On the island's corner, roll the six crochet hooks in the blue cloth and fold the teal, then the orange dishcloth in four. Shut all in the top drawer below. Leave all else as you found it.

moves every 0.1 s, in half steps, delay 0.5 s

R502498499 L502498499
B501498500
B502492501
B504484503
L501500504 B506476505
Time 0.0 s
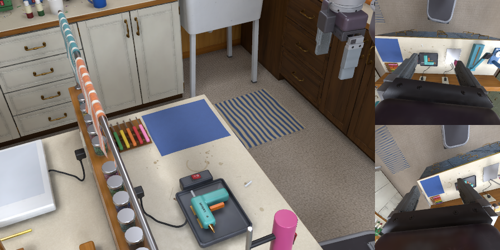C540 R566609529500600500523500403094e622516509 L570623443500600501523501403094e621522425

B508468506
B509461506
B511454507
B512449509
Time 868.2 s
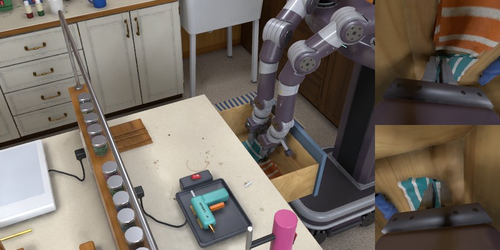C540 R555802577489599509592507537018e570677581 L562802558481595526408492463016e584679543

R507494502 L504496502500498497500
R508494504500500497500 L505494503499500496503
R507492502499500496503 L507492502
R505490503 L507492502500500497500
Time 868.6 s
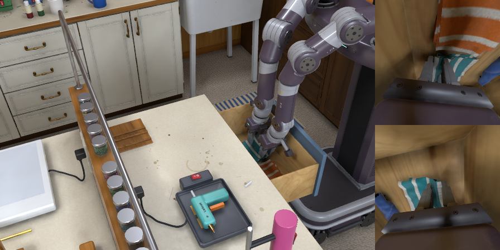C540 R555802577488599508592508538024e570677581 L562802558482595526407492463024e584679543

R505490503500500497500 L505490503500500497497
R505488503 L504488502
R507486505 L506486501
R505484503 L506484501502500499500
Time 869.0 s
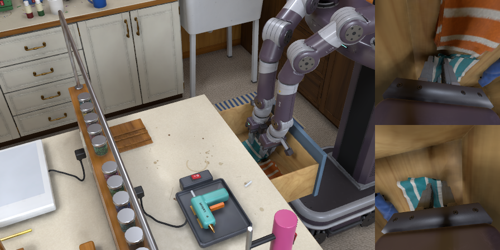C540 R556802577490599508593506538024e569676581 L563802558484595525408495462027e583678544

R504482505500500497500 L506482501
R501480504 L502478499
R497476503498500504500 L499476498495500504503
R496470501493500511500 L495472497492500509500
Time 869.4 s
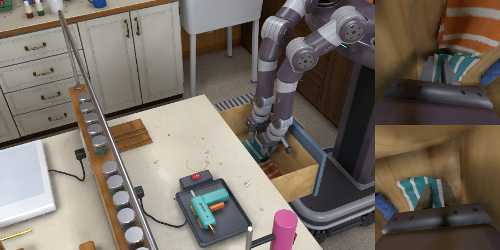C540 R556799577492599508593504538027e568673580 L564800559486596525407496462024e583676544

R492464499490500513500 L492466491490500510500
R490460500492500512500 L490460488490500513500
R488458502494500512500 L487454487490500513500
R486458501494500512500 L487454487490500510500
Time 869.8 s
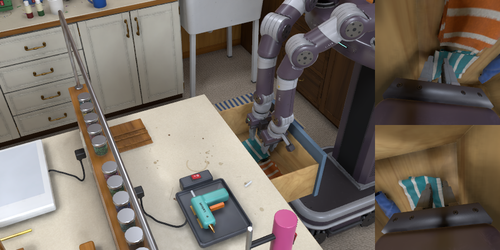C540 R556796578493599508593503538027e567669580 L564796558486596526407496462024e582671544

R491472502495500507500e498476504 L491470492
R500490503 L497490497497500503500
hold
hold
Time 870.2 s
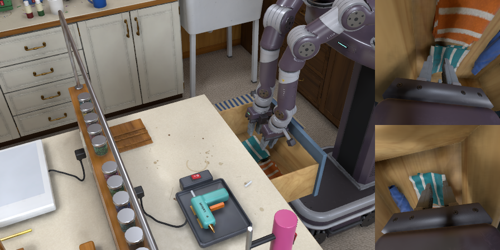C540 R553788577484599502592514537027e571662585 L562788556477596519408486463027e584663545

hold
hold
R494470502494498505503 L503470495497498503497
R487442503489496509508 L506440485494498505500
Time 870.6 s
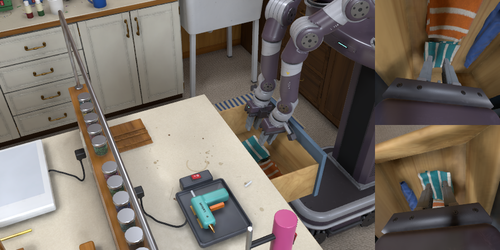C540 R552784577480598499591519537027e571659585 L560783555474595515409481463027e584660545

R488430507488498510500 L509428482491498505500
R490432510488498510505 L511432481491498505496
R490432510488498510500 L509434480493500503500
R492434512488498510506 L511436478493500503500
R493432516489498509500 L517432476493498501500
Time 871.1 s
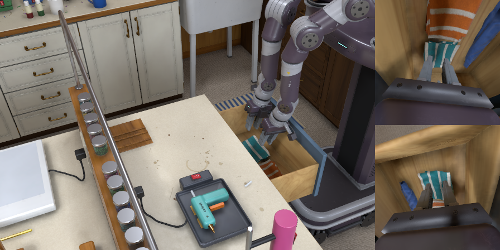C540 R550780577478597496590522537035e573654589 L560779554472595514410479463024e585654545

R495430522490498510507 L525430477495498497500
R498430527492498509500 L534428478496498495500
R500432528492498509507 L541432480496500495500
R503434529493498511500 L546446481498500494500
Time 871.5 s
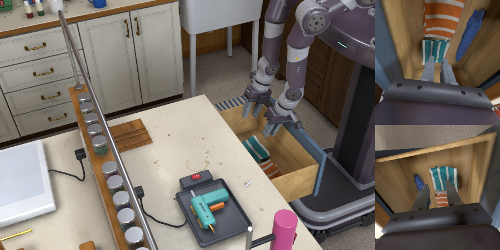C540 R548765579471595486588532536046e576641597 L562765549469595508411474464020e588640544

R504440530493500511506 L552464484498498494500
R507444531496500508500 L564482490495498494500
R508448529499500508507 L577494494493498495500
R512452531499502508500 L591502501493498495500
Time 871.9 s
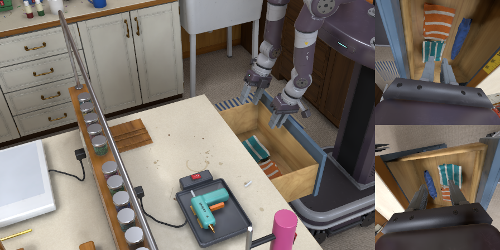C540 R547750583465591479584541535060e579629605 L568750544470595504411474463020e593625542

R516454533499502508507 L596504505494498492500
R516458533499502508500 L585504506494498492500
R514464530499502508504 L562508507495498494500e511512520
R514470527501502507500 L538516506
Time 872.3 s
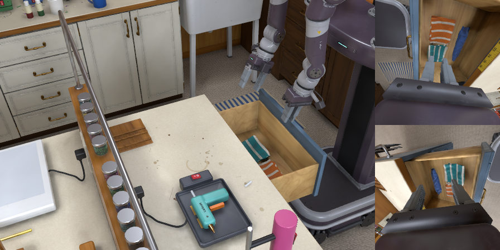C540 R548738590459587475581548533073e583618612 L580744541474597501410476463020e598619541

R513474526502502506505 L518526503499500498500
R512478524 L510542502
R512478521503502503505 L504554502
R513482520501502504500 L504564502
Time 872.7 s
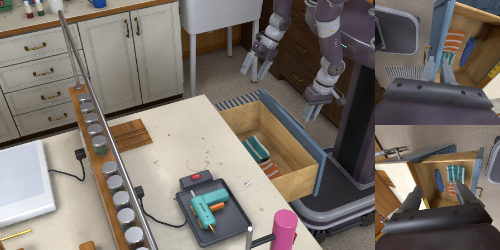C540 R551728596453584474578553532084e588611617 L599745542479598497410479463020e600621544

R512486518501502504500 L504566502
R509492511 L503542500
L503512500
hold
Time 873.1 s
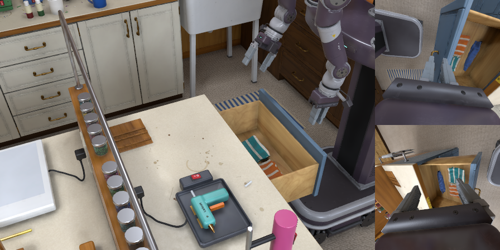C540 R554723602450583475577556531094e591606620 L603753543480598495409480463020e598631545

hold
hold
hold
L493500498500500503500
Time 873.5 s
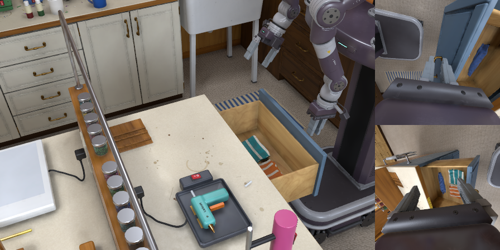C540 R555721605448582476576557531094e592605622 L603764543480598495409480463020e597641545

L485502494498500504500
L480504491498502504500
L478504489498502507500
L473504488496500511500
L467504485495500517500
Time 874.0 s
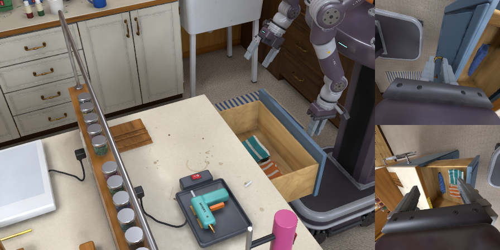C540 R555721605448582476576557531094e592605622 L603764543480598495409480463020e597641545

L458506483493500521500
L455508482492500519500
L452508482494500518500
L451508480495500519500
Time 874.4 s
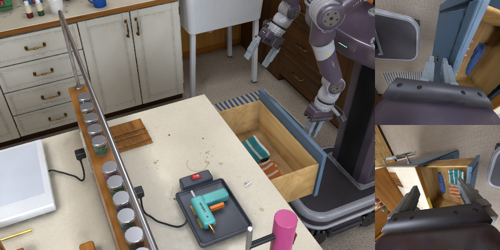C540 R555721605448582476576557531094e592605622 L598765541476597494410475464019e597642543

L451508480495502519500
L452506479494500518500
L454504481493500516500
L455504482494500515500
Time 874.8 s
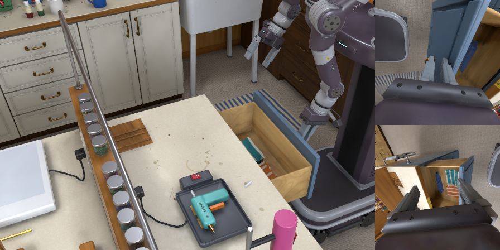C540 R556721605448582476576557531094e592605622 L589766538463592490414461466019e597646542

L455506482494500515500
L455506482494500515500
L457504481496500514500
L457502481496500514500
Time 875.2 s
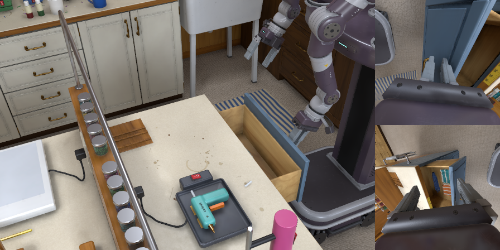C540 R556721605448582476576557531094e592605622 L579768533450586486420449468019e597651540

L458502483494500515500
L459502484493500513500
L462502484496500511500
L465502485496500508500
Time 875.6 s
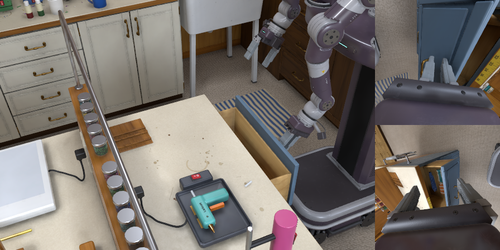C540 R556721605448582476576557531094e592605622 L569769529441579482427439470019e596656538

L465502485498500507500
L466502486498500507500
L466502486498500507500
L469502487496500508500
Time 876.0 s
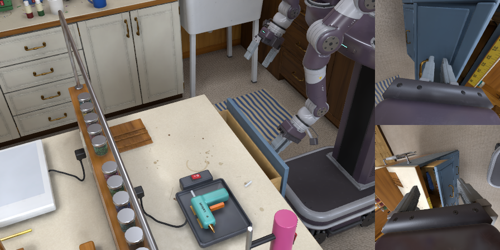C540 R556721605448582476576557531094e592605622 L560770526434572479433431473020e596660537

L469500487496500508500
L470500488497500505500
L472500487497500505500
L473500488498500507500
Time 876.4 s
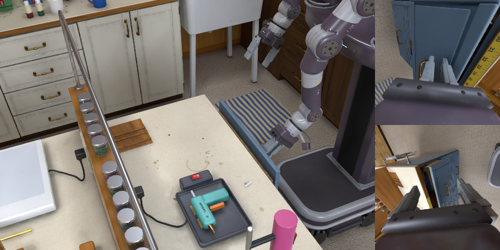C540 R556721605448582476576557531094e592605622 L552771522430568478437427474020e595663535

L485500494
L496498498
hold
hold
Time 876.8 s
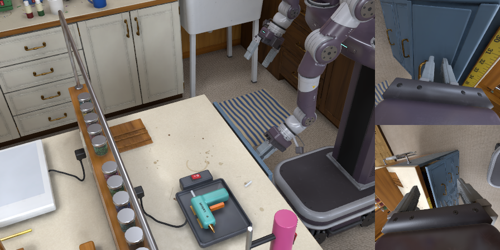C540 R556721605448582476576557531094e592605622 L545771520427564476441423476019e595666534

L500498500
L496498498498500501500
L492498496
L488498494
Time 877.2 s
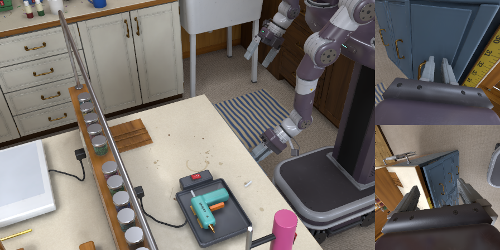C540 R555721605448582476576557531094e592605622 L542771518425562476443421477020e595667534

L488498494
L488498494
L489498496
L491498495
L492500496
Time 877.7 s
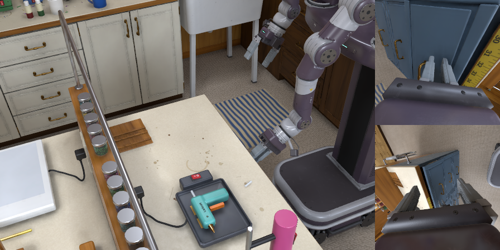C540 R555721605448582476576557531094e592605622 L540771518425561476443421477020e595668534

L492498496
L492498496498500501500
L492498496
L490498498
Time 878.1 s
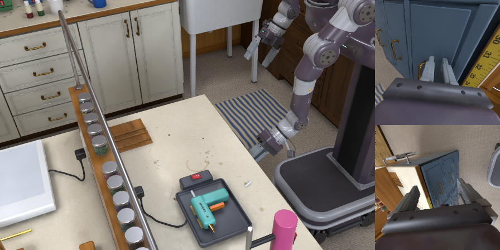C540 R555721605448582476576557531094e592605622 L538771517425561476443421477020e594668533

L492498496
L492498496
L489498496500498503500
L485498494
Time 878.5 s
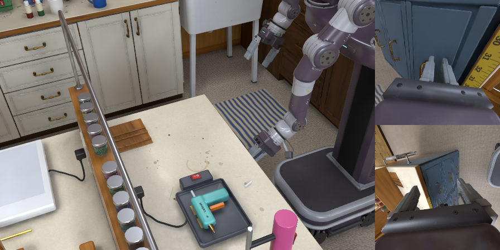C540 R555721605448582476576557531094e592605622 L535771516424561475443421478020e594669533

L481498492
L499500498500500500500
hold
hold
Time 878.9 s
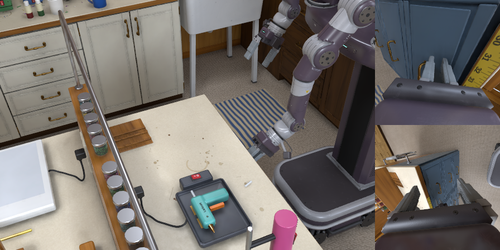C540 R556721605448582476576558531094e592605622 L535771515425561475443421478019e594669533

L499500498
hold
hold
L522494508502502499500
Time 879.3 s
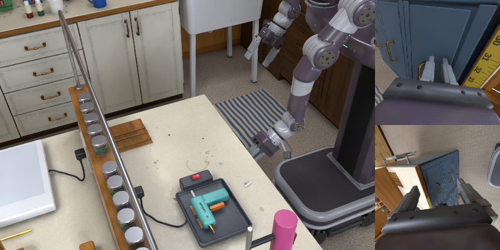C540 R555721605448582476576557531094e592605622 L534771515424560474444420477020e594669533

L547490516503502497503
L558484521503502495500
L559478519503500495513
L559474519502500493500
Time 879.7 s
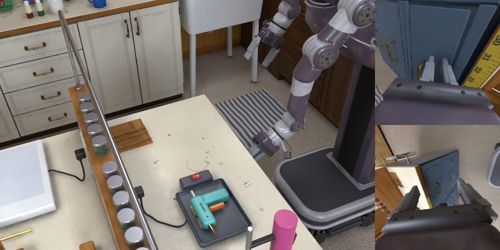C540 R556721605448582476576557531094e592605622 L535771515424560474444420478020e594669533

L559468516502500490512
L560460514502498490500
L558452512502498490513
L558448512502498490500
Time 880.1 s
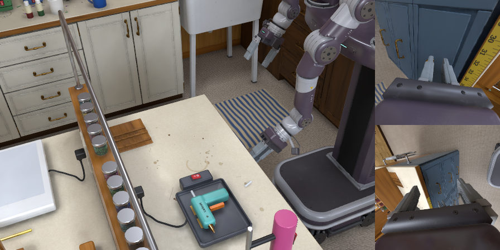C540 R555721605448582476576557531094e592605622 L545768519426563476442422476035e595663534

L557448511502500490508
L553448509502500490500
L550450508502498490509
L549450507502498490500
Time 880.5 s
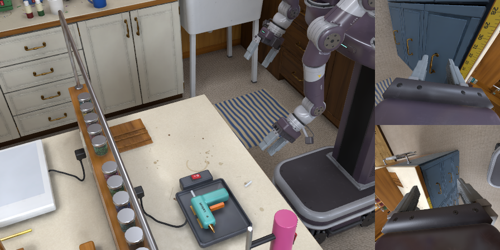C540 R555721605448582476576557531094e592605622 L558760522431569477436427475060e596652535

L549448507502498490508
L546446506502498490500
L545446505501498492509
L542446505501498492500
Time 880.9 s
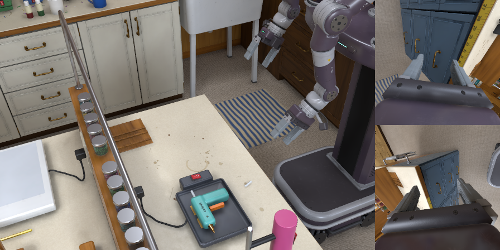C540 R555721605448582476576557531094e592605622 L569749524436574478431433473077e599638535

L538448503501500492500
L524468501501500494500
L510488500
hold
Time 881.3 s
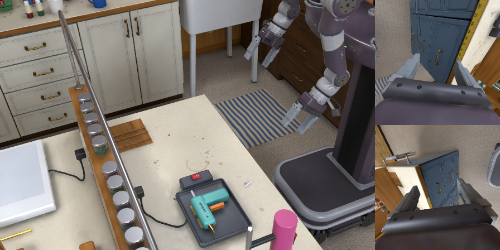C540 R555721605448582476576557531094e592605622 L579738526442578478427438471094e603625536

hold
hold
hold
hold
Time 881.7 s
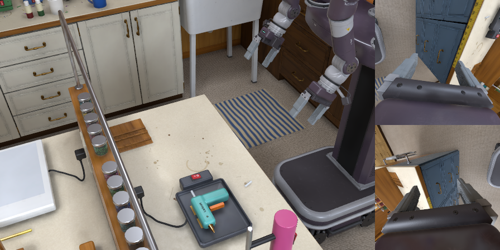C540 R556721605448582476576557531094e592605622 L584731526445581478425441470094e606616536

hold
hold
hold
hold
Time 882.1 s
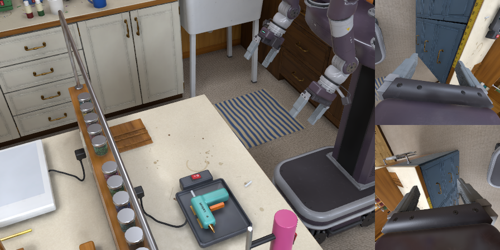C540 R555721605448582476576557531094e592605622 L584731526445581478425441470094e606616536

hold
hold
hold
hold
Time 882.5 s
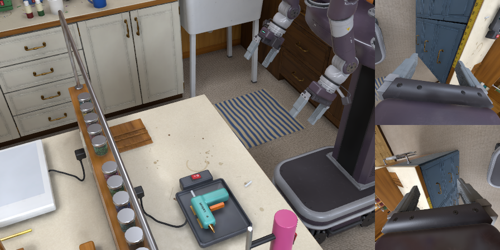C540 R555721605448582476576557531094e592605622 L584731526445581478425441470094e606616536

hold
hold
hold
hold
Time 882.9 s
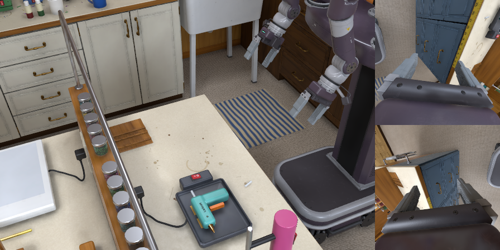C540 R555721605448582476576557531094e592605622 L584731526445581478425441470094e606616536

done
